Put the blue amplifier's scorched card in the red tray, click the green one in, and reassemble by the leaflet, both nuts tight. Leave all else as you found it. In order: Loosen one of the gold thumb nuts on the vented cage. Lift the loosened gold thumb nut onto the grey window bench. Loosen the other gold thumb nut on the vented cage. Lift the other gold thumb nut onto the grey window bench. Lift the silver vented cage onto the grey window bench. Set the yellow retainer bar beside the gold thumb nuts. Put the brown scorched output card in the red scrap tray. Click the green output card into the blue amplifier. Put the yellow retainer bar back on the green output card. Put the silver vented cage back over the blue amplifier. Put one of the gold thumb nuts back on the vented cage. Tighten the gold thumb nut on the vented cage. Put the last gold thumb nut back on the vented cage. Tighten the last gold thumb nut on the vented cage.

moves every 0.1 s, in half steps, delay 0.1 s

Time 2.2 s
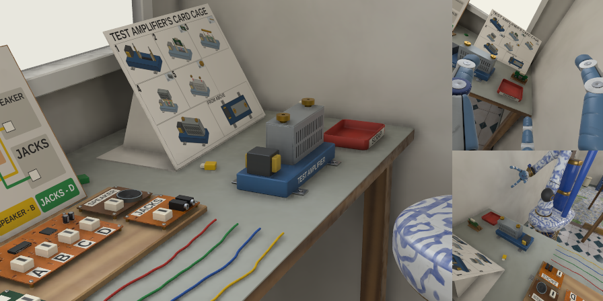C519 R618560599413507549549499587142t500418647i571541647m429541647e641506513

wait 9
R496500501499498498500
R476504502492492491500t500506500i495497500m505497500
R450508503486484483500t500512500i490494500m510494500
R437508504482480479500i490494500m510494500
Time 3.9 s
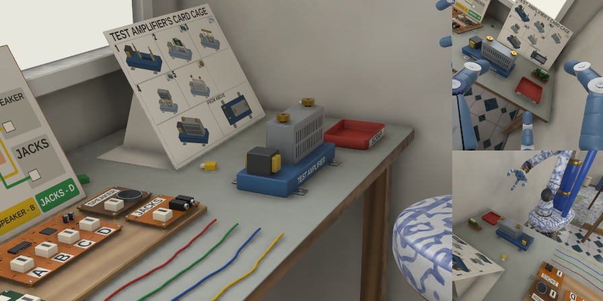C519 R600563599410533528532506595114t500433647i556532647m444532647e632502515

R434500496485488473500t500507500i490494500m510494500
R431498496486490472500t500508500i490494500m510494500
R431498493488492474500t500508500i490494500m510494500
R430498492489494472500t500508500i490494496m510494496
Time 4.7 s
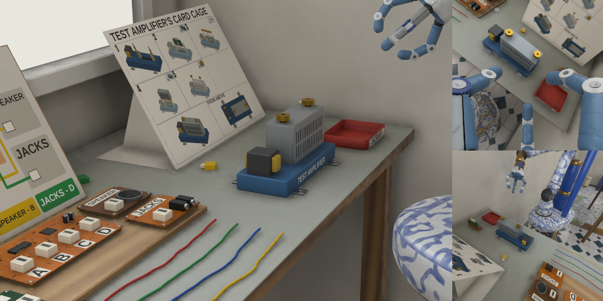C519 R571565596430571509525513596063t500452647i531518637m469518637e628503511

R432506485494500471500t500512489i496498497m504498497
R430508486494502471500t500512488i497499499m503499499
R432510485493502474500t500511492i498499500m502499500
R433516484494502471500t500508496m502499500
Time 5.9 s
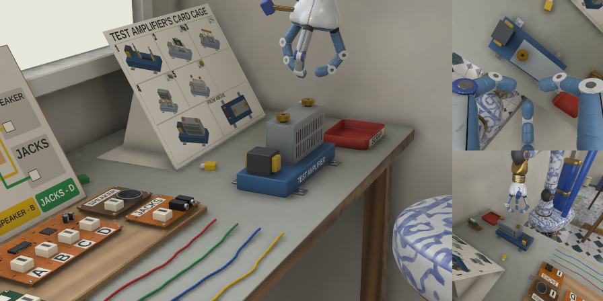C519 R533577585484599500536506593035t500474632i522513632m478513632e607499537

R444536485499504477500
R464524489498504486500
R488510495
hold
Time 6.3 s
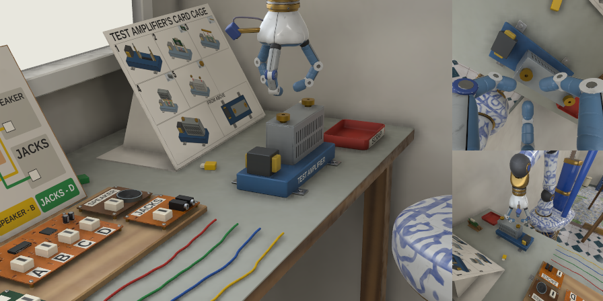C519 R523584582500600499540500592036t500474633i523513633m477513632e595502548

hold
R500514500500538500500
R502528499500578500500
R500538497500602500500
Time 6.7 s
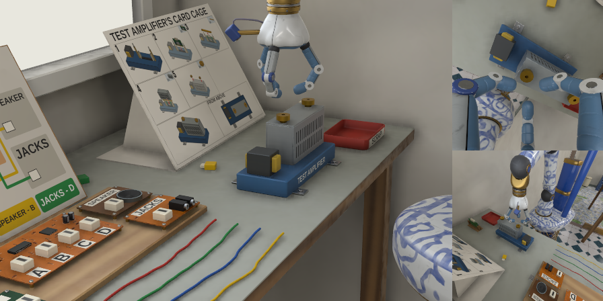C519 R523586582500600499556500583036t500474633i523513633m477513632e595502549

R502540499501604502500
R502538499501600502500
R502534499498590501500
R500526500498570501500
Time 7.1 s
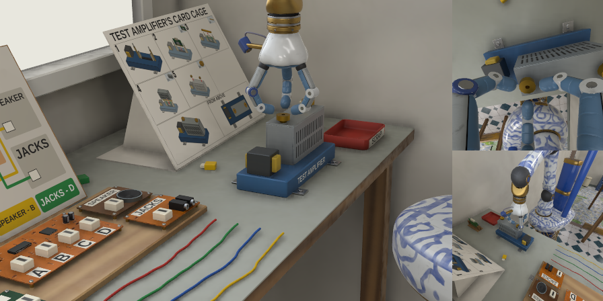C519 R523594582500600500597500525036t500474633i523513633m477513632e593503549

R500518500500550500500
R500510500501528502500
hold
hold
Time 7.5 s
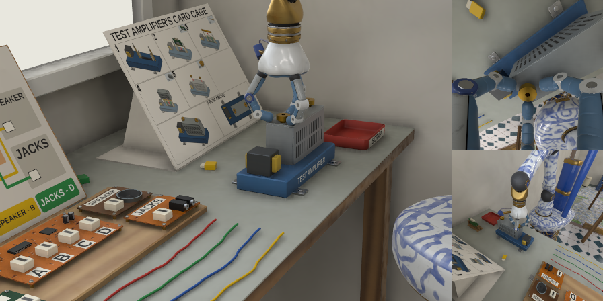C519 R523598582499600499600501494036t500474633i523513633m477513632e591503549

hold
R503498500502498499500t500505500i496497500m504497500
R505498503
R504500502502496499500t500505500i496497500m504497500
R501500502500496500500t500503500i496498500m504498500
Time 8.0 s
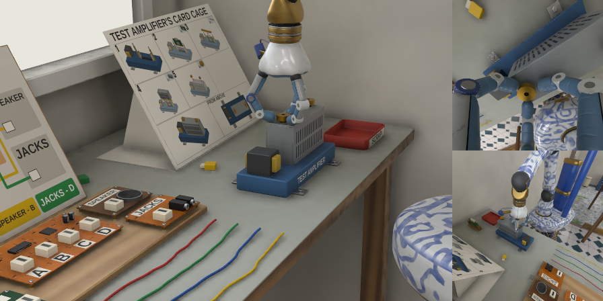C519 R524597582500600500600500494030t500478633i520512633m480512633e592503549

R500500500500496500500t500498500i496498500m504498500
R501500502500494500500i496498500m504498500
R502500499500488500500i496498500m504498500
R500500500500476500500i496498500m501500500
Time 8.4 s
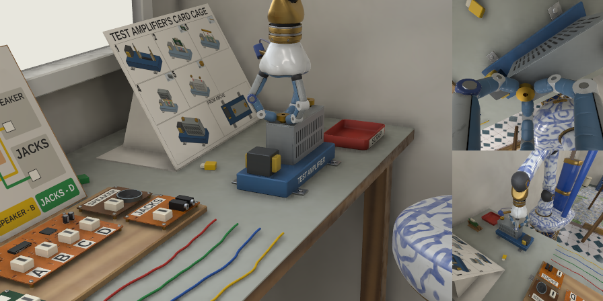C519 R524598582500600500600500498024t500477633i516509633m484509633e592503549

R498498501500440500500i496498500
R498498504499402498500t500503499i497498498m503498498
R498500504499382498500t500507497i494495495m508496495
R498502501500378500500t500510495i491494492m512493492
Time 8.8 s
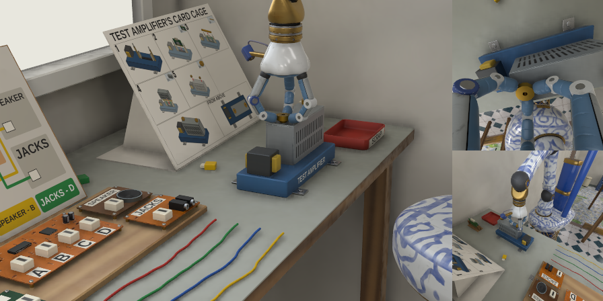C519 R524597582500600500596500529023t500476633i514509634m484509633e592503550

R498500501500376500500i491494493
R497498500502376499500
R497498500502376499500m509494494
R497498500500378500500e507502518
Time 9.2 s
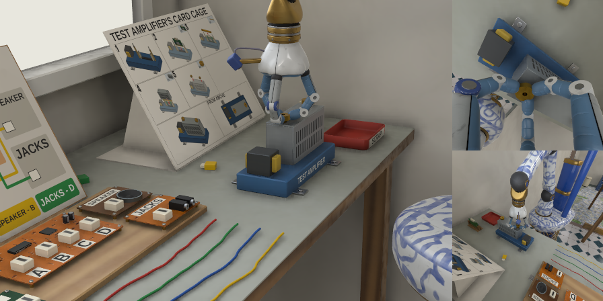C519 R523598583500600500528500596018t500479632i512508631m487508632e592504551

R497500500499376498500
R499500498499376498500
R499498498500378500500
R499498498500376500500
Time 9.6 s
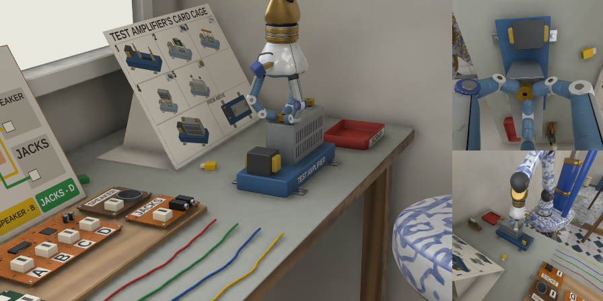C519 R523598582500600500443500582018t500479632i512508631m487508632e593504555

R499500498500374500500
R500500497500376500500
R502500499500378500500i492494495
R502500499502378499500e510506521
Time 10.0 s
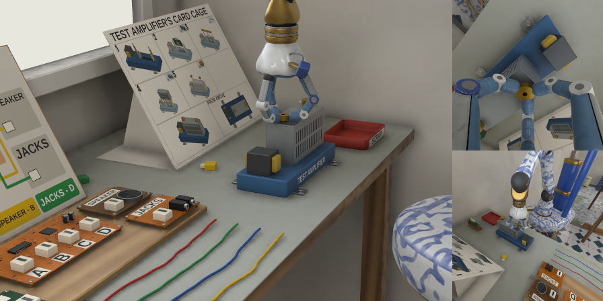C519 R522598582500600500400500506018t500479632i512508631m487508632e594505557

R502500499502376499500
R502500499499378498500
R501500502499376498500
R501500502500376500500
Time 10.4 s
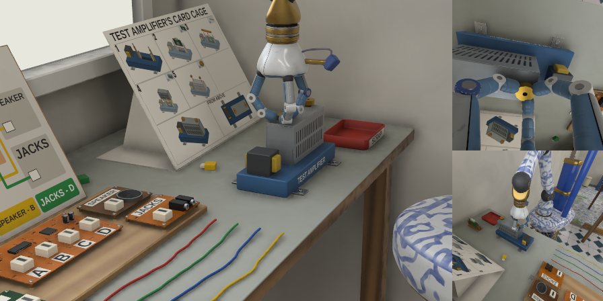C519 R523597581500600500432500426018t500479632i512508632m487508632e596506561

R501500502500376500500
R501500502502376499500e513512536
R500500503502378499500
R500500503500376500500
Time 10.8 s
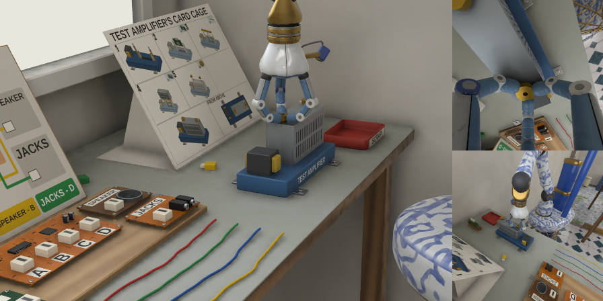C519 R523597581500600500515500401018t500479632i512509632m487508632e599507566

R500500503499378498500
R500500503500384500500
R498500501500426500500
R497500500500472500500
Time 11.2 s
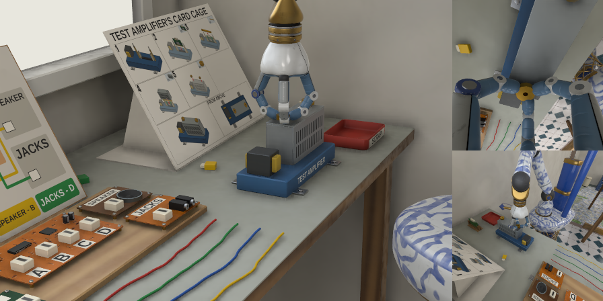C519 R524597581500600500586500448018t500479632i512509632m487509632e602511576

hold
R497500500
Rt500505497i494495496m506494495
R496500501500502500500t500502499i498498499m502498499
R496500501500506500500t500499500i501500500m500501500
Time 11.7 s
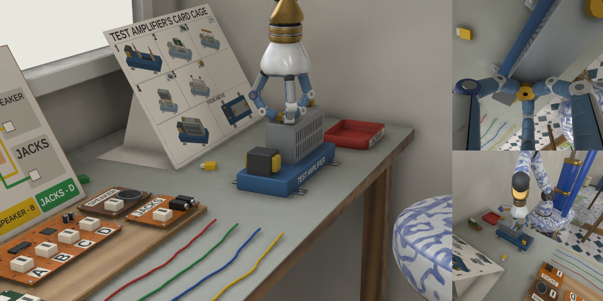C519 R524597581500600500591500460019t500479632i512509632m487509632e603512577

R496500501500516500500t500498500i501500500m499500500
R497502500500532500500t500498500i501500500m499500500
R497502500500568500500t500497500i502500500m498500500
R499502498500602500500t500496500i506503499m494502499
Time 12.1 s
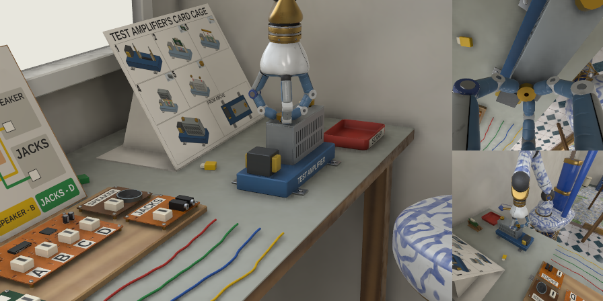C519 R524597582500600500584500445023t500478632i514510633m485511633e602512576

R499500498500622500500t500498500i508503499m493501499
R499498498498622501500i507503499
R498498501500622503500i504501500m498500500
R500500500500622500500t500501501i501500501
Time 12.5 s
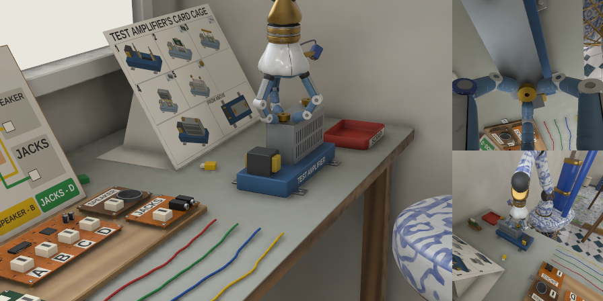C519 R523598581500600500524500403033t500475632i521513632m479512632e599507567

R500500500500624500500i499499501m501500501
R498500501500624500500
R498498501500624500500
R498500501500622500500
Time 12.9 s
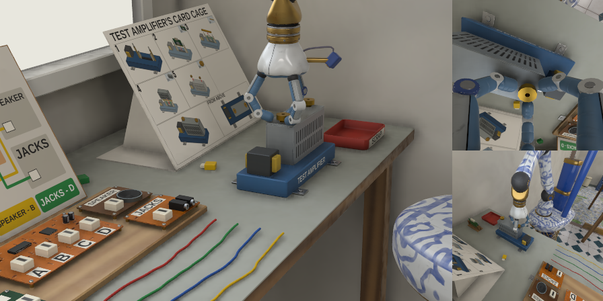C519 R523598582500600500439500421033t500476633i522512633m479512633e596505561

R500500500501622502500e497498487
R500498500501622502500
R501498502498624501500
R500500503498624501500
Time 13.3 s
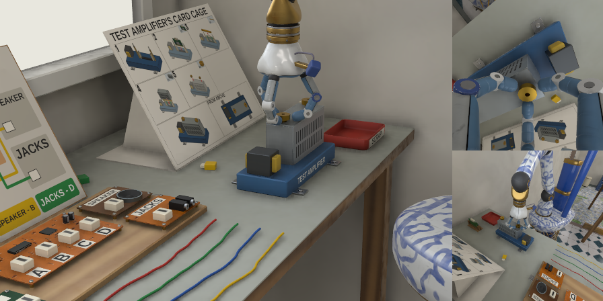C519 R523597582500600500400500509033t500476633i521512633m479512633e595505557

R501500502500622500500
R501500502501624502500
R500500500501622502500
R501500502500622500500
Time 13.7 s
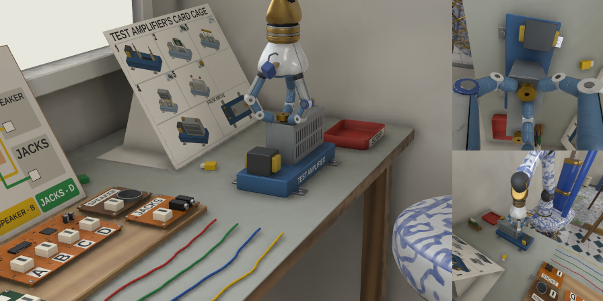C519 R523598582500600500445500583033t500476633i521512633m479512633e593504554

R500498500498624501500
R502498499501624502500
R503500500501622502500
R503500500500622500500
